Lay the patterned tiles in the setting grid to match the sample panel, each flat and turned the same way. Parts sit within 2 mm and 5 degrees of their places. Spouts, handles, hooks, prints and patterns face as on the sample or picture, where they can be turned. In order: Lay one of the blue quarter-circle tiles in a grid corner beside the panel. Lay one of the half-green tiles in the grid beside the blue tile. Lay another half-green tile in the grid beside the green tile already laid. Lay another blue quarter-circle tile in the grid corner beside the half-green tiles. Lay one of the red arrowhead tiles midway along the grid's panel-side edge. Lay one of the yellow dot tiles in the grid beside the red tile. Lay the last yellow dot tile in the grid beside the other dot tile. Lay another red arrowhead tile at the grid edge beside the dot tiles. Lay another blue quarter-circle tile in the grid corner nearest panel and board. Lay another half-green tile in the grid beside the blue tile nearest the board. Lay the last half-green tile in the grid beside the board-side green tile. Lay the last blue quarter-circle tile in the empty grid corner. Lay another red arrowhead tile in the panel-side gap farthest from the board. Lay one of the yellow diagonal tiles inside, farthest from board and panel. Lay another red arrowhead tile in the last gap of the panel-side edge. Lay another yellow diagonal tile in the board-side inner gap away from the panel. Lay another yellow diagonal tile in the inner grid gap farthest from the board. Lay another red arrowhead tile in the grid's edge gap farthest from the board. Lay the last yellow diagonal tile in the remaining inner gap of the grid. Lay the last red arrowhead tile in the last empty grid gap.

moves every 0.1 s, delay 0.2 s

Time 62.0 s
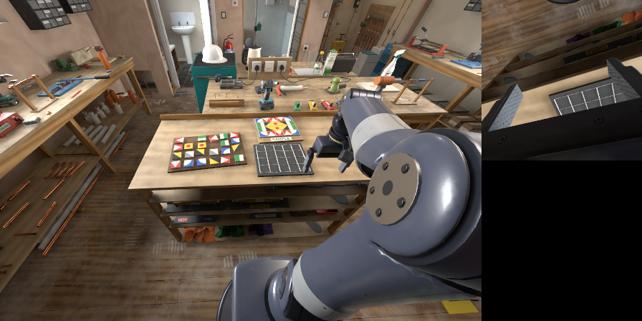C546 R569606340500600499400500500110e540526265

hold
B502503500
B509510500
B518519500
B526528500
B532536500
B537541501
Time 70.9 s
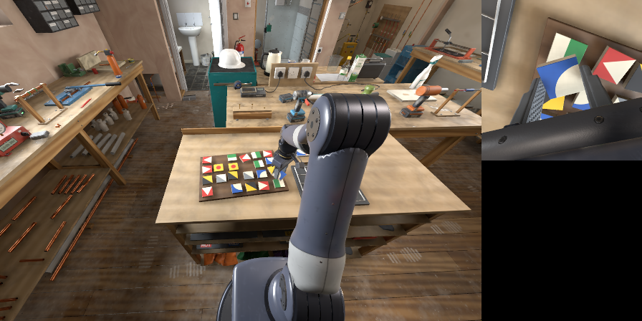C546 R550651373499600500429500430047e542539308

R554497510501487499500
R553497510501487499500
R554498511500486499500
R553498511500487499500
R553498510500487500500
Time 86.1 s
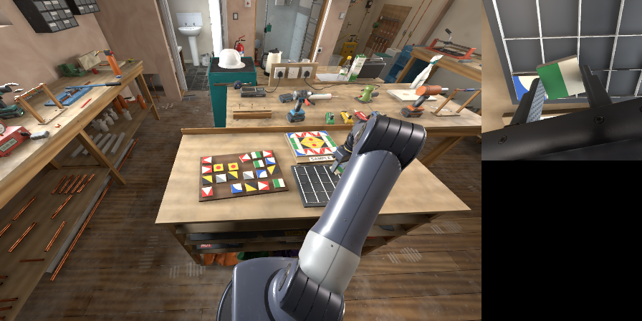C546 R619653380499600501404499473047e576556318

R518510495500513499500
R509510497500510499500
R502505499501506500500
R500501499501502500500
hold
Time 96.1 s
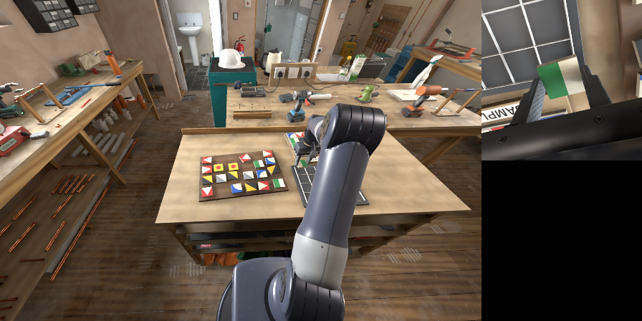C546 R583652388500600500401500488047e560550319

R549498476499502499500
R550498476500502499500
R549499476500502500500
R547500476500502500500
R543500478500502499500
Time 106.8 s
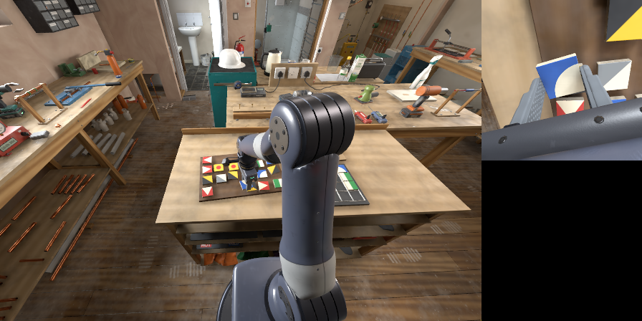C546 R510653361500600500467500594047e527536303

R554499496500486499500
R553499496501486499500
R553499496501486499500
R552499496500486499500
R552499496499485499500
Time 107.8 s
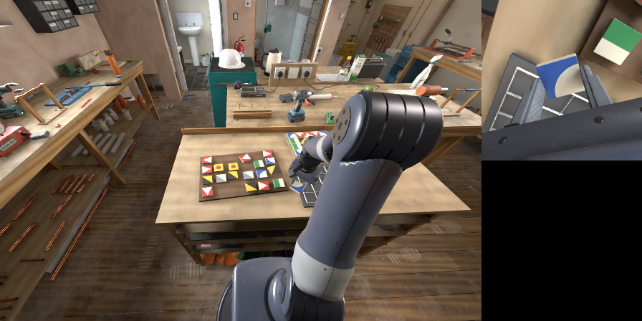C546 R569653356500600500422500562047e552535300

R552499496500486499500
R551499496500486499500
R552499496500486499500
R552499496500486499500
R551499496500486499500
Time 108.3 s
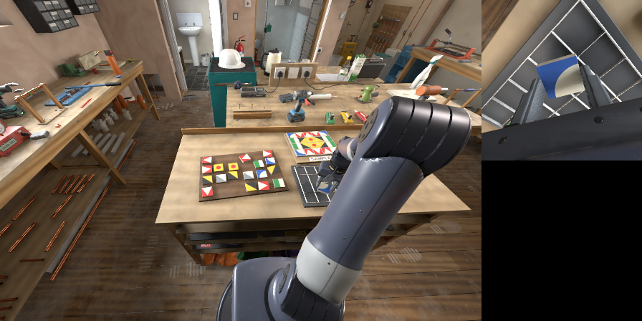C546 R595652354500600500409500542047e562538301

R548500496500486500500
R545501496500486500500
R538504497500486499500
R530507497500486499500
R519510498500488499500
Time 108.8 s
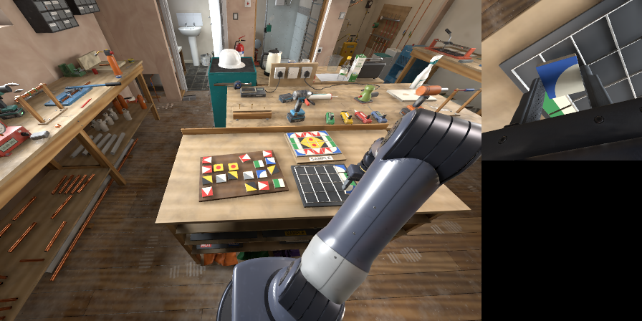C546 R622652352499600500401499516047e576544302

R509510499500491499500
R502506500
hold
R499499499500500500500
hold
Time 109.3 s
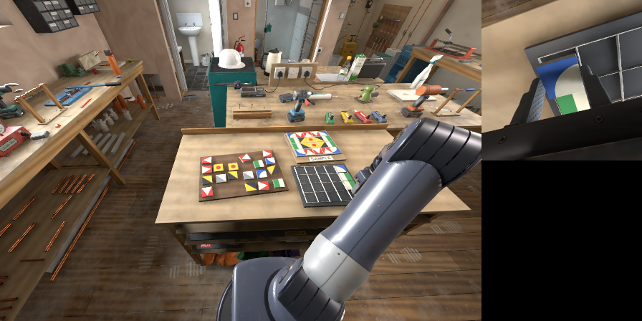C546 R631657352500600500400500497047e582549304

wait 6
R499499500
R498499500
hold
hold
hold
R500504499
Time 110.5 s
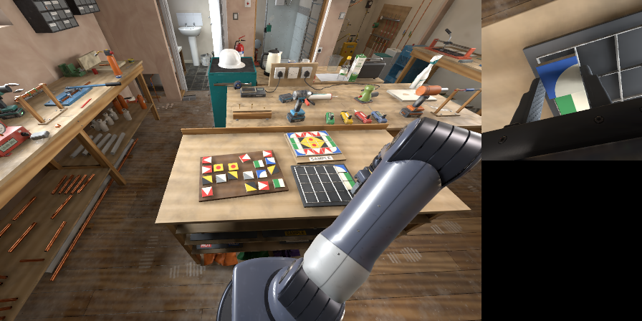C546 R631657352500600500400500497047e582549304

R499508499499500500500
R499509500
R500507500
R500505500
R500504499
R499503499
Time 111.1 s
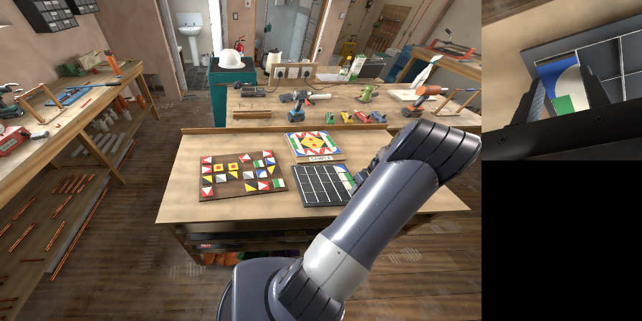C546 R631661352500600499400500497047e583551306

hold
R499500500
hold
hold
hold
R499499499500500500511
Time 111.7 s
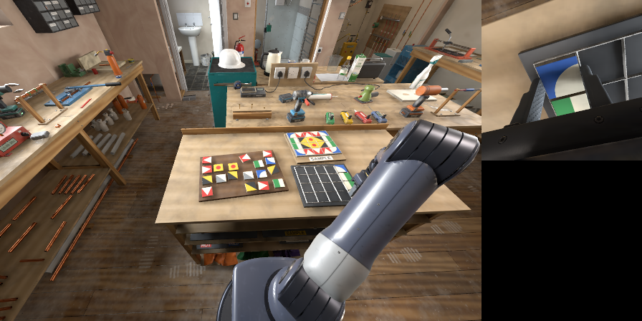C546 R631662352500600499400500497047e584551306

hold
hold
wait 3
R499493500
R496487501
R487483503
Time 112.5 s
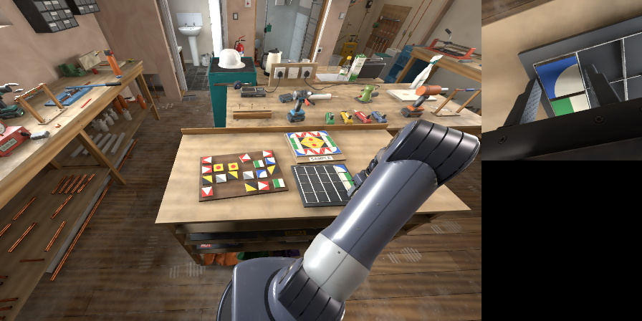C546 R631662352500600499400500497058e583551306

R477484506
R466489510
R458494513
R454497514
R451498515
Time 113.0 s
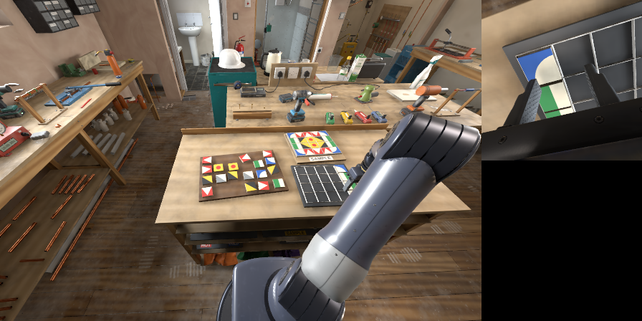C546 R621655355500600499400500497058e576546305

R450499515501499501500
R449499516
R449499515
R450499515
R450499515
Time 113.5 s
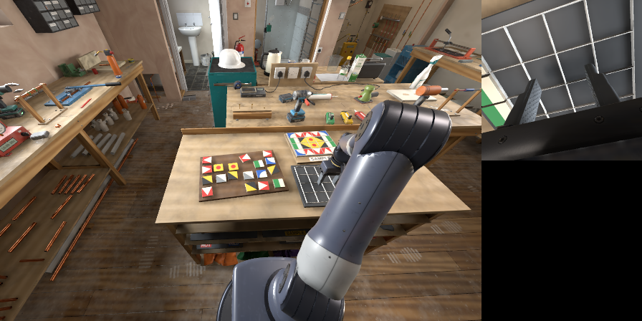C546 R595654363500600499400500496058e563542307

R450499515
R450498515
R451498515500499501500
R450499515
R450499514
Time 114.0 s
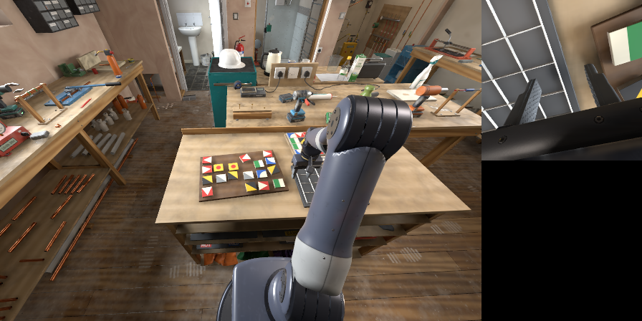C546 R565654373501600499400501496058e549541311

R450498514
R451499514
R450499515
R451499515
R451498515501499501500
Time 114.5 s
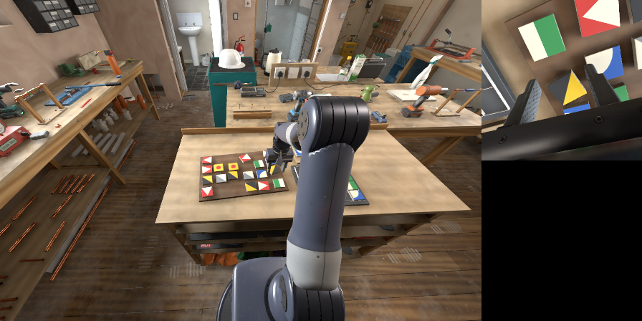C546 R538653381501600499400501495058e537543316

R451498514
R450498514
R451499514
R451499515
R451499514
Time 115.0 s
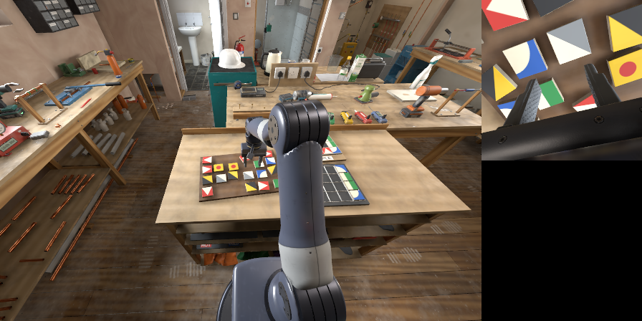C546 R510653390500600500400500494058e524549321

R451498514500499501500
R451498514
R452499514
R452499514
R454499513
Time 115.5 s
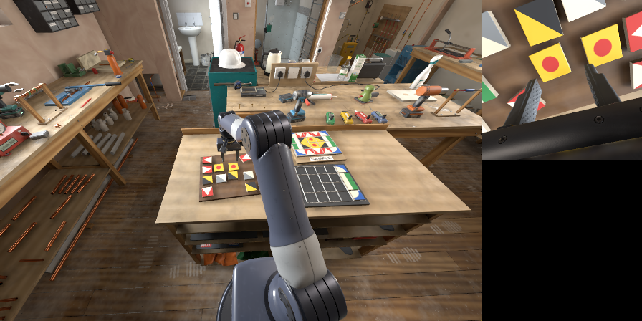C546 R486652398500600500400500493058e513558327

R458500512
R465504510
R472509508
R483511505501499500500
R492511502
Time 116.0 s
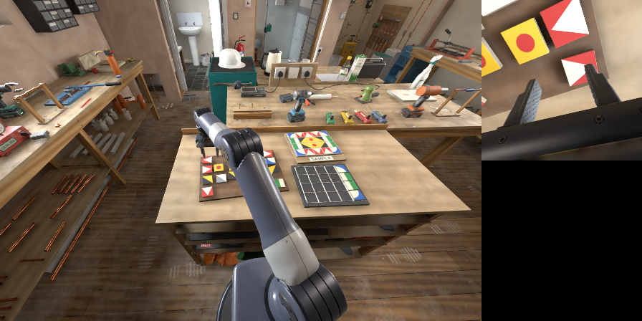C546 R462653405500600500400500493058e500575333

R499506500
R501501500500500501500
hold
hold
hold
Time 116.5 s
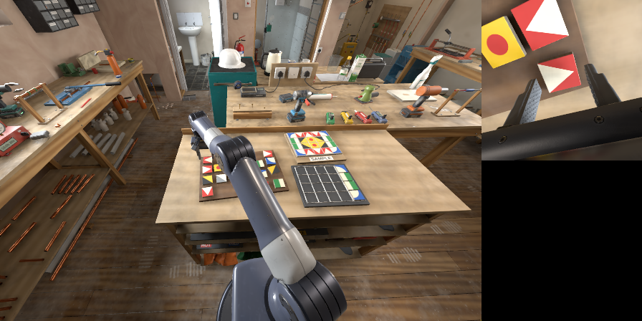C546 R457658407500600500400500493058e497582335

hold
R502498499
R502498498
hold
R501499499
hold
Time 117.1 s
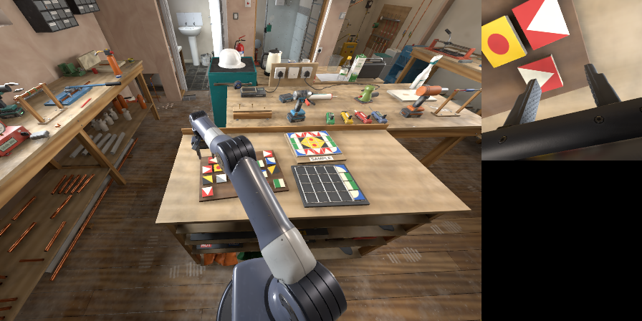C546 R457658407500600500400500493058e497582335

hold
R505498499
R509499500500499500500
R513499500500498500500
R515499500500498500500
R514498500500498500500
R510499500500498500500
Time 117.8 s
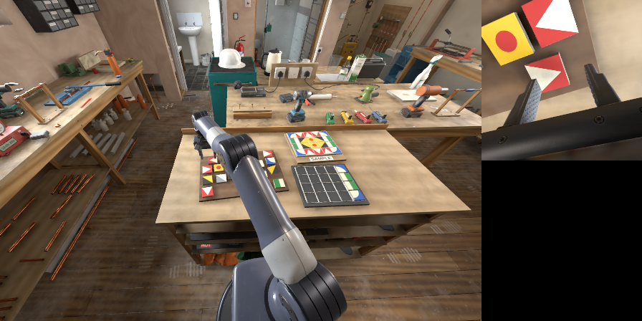C546 R460658407500600500400500491058e499580335

R505500499
R502499499
hold
hold
R501505499
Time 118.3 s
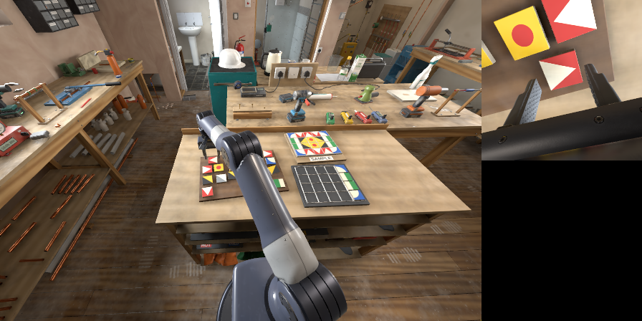C546 R464658407500600500401500489058e501577335

R501510499
R501511499
R501507498
R501504498
hold
R501500500
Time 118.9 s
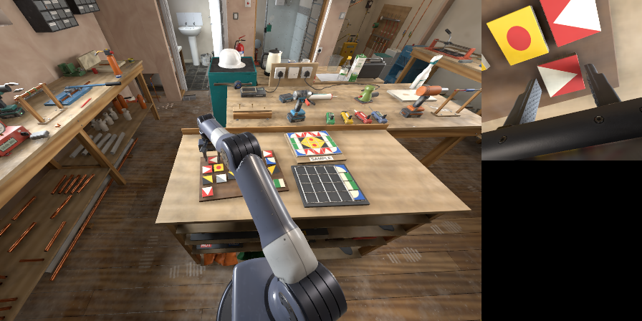C546 R464662407500600500401500489058e501579335

R501499500501500500485
R501499499
hold
hold
hold
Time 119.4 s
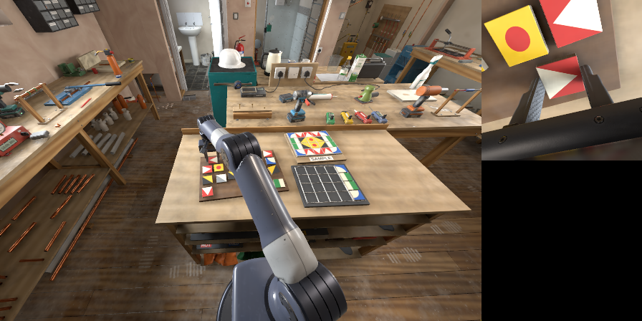C546 R464663407500600500401500489048e501579335

R501499499500500500494
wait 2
R502492499
R504485499500501500500
R511479498500504500500
R521479497500508500500
R534483496500513501500
R544491494500515500500
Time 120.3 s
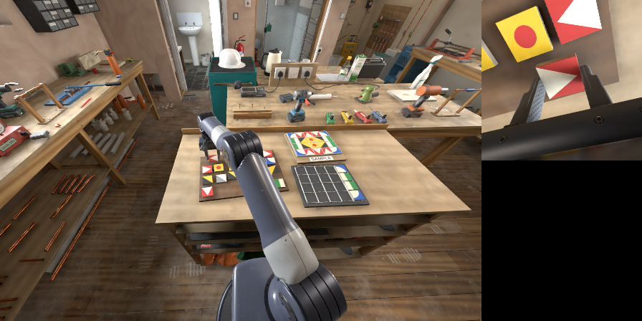C546 R468657407500600500400500493047e504573333

R550496493500516500500
R553498493500516500500
R554498493500516500500
R554498492500516500500
R555498492500516500500
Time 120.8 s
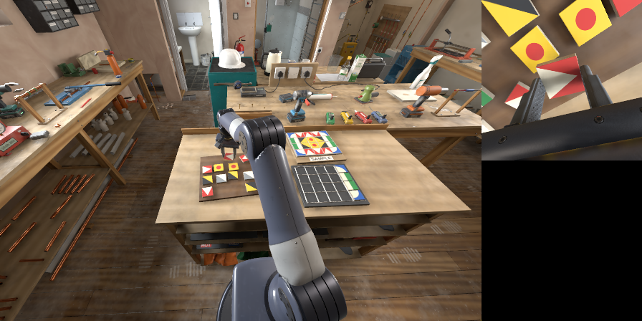C546 R493653404500600500402500522047e518560330

R555498493500516499500
R555498493500517499500
R554498493500517500500
R555498493500516500500
R554498493500516500500
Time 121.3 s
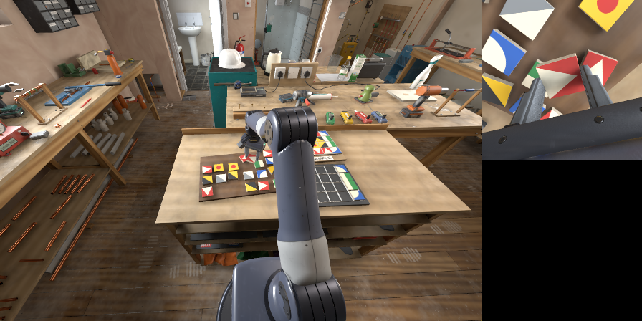C546 R519653400500600501412500548047e529554327

R554499492500516499500
R554499492500516499500
R554498493500516500500
R554498493500516500500
R554498493500516499500
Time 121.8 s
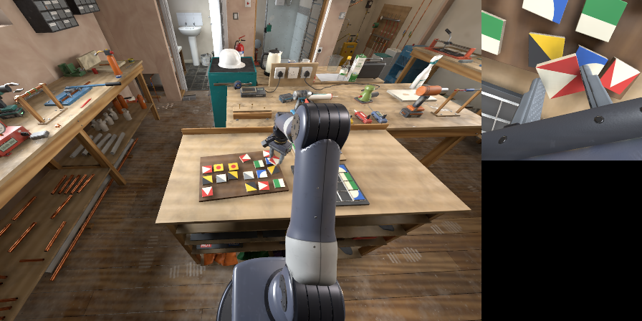C546 R548653397501600500431500573047e543551324

R554499493500516499500
R554499492500516500500
R553498492500516500500
R550499493500516499500
R547500494500516499500
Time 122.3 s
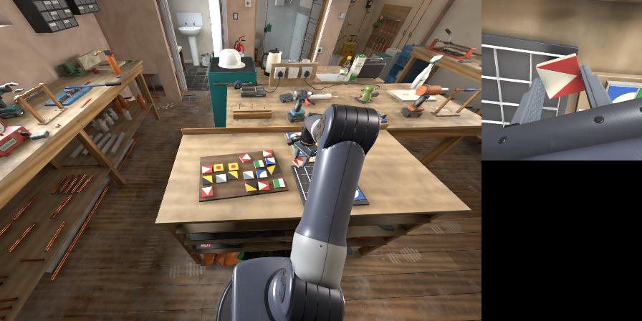C546 R578652393501600500457500590047e557552323

R541503494500517500500
R532507495500516500500
R520510497500513499500
R509511498500510499500
R503506499
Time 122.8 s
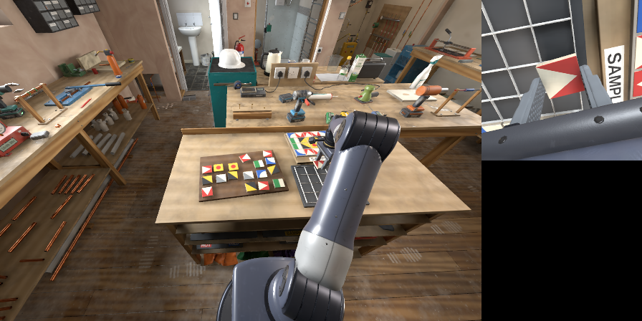C546 R602655390501600499489501599047e569557324

R501502499500502500500
R499499499
hold
hold
hold
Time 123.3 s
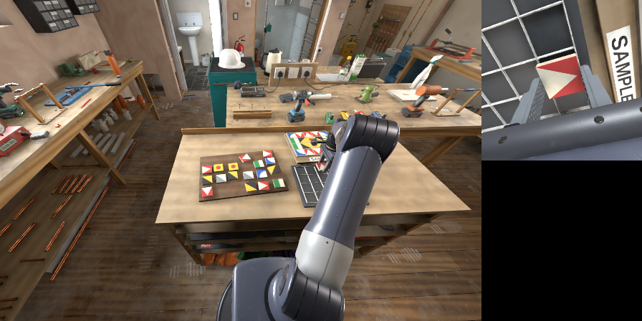C546 R604657390501600499497501600047e570558324

R499499499
hold
R499499499
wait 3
R501503499
R502507498501500500500
R502508498
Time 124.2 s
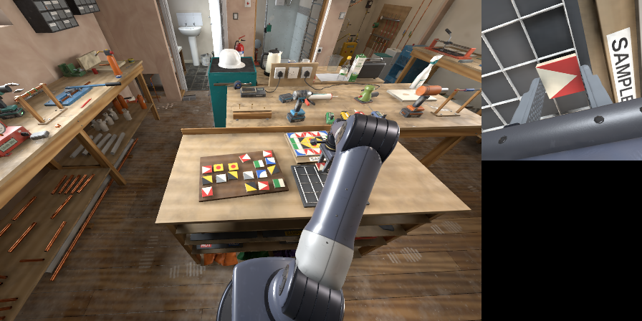C546 R604658390501600499496501600047e570558324

R500507499
R499506499
R500504499
R500502499
hold
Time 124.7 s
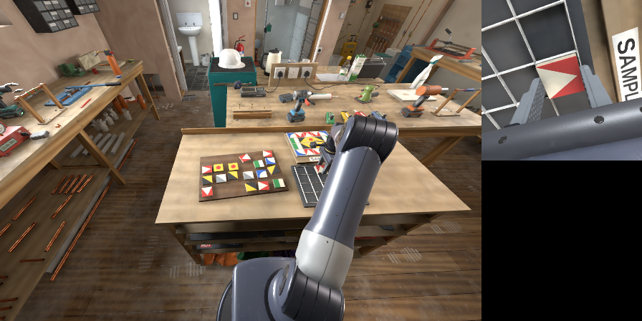C546 R604662389501600500496500600047e570560325

hold
hold
R500500499500500500511
hold
hold
hold
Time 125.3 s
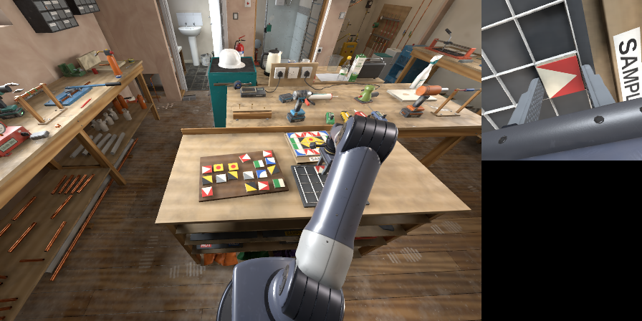C546 R604662389501600500496500600058e571560325

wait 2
R498492500
R495485500
R485482500
R475484499500499501500
R464489500
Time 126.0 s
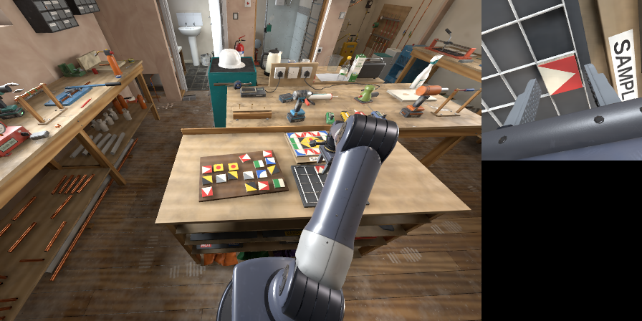C546 R603658390501600500496500600058e570559324

R455495500500499500500
R448497501500499500500
R447498501500499500500
R446498500500499500500
R446498500500499501500
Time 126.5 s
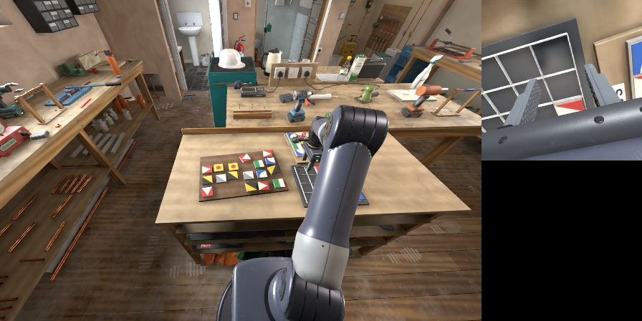C546 R580654390501600500494500600058e559552322

R446498501500499501500
R446498501500499501500
R445497500500498501500
R445497500
R446498500500499500500
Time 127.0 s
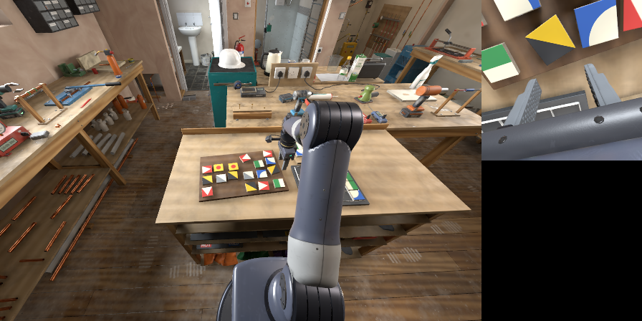C546 R550654391501600500492500600058e545548322

R447498501
R446498501500499501500
R446498500500498501500
R446498500
R446498500501499501500
